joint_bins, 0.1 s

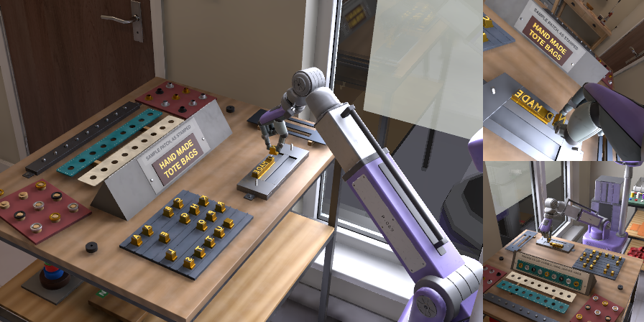R joints 20 124 128 10 -96 -16, 610 -156 61, -14 1 -99, 99 0 -14, 0, tips 15 35 122, 16 63 122, 7 33 70, -8 29 64, -17 31 56. Torso joints 289. Base. Camera -86 1203 1021, 42 -72 -55, -86 -51 1

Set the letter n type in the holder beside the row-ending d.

127 127 125 126 130 129 0 128 128 128 128 128 128 128 128 128 128 128 128 128 128 128 128 128 128 128
